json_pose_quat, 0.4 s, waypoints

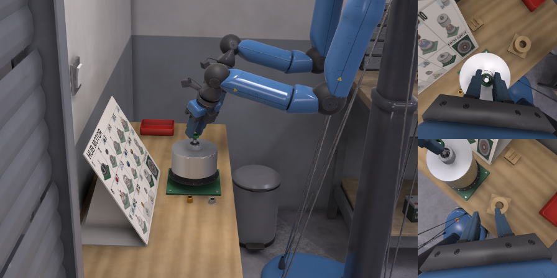R 465 -105 182, 27 32 -91, 77 -64 0, 34. L 522 96 178, 27 -32 -91, -76 -65 0, 27. Base. Camera 523 1634 838, -3 -91 -41, -100 2 3
{"right": {"position": [0.465, -0.105, 0.182], "rotation": [0.091, -0.884, -0.413, -0.197], "gripper": 0.034}, "left": {"position": [0.522, 0.096, 0.178], "rotation": [0.091, 0.886, -0.410, 0.197], "gripper": 0.027}, "base": [0.000, 0.000, 0.000]}

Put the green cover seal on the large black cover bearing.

{"right": {"rotation": [0.090, -0.884, -0.413, -0.197]}, "left": {"position": [0.522, 0.097, 0.165], "gripper": 0.000}}
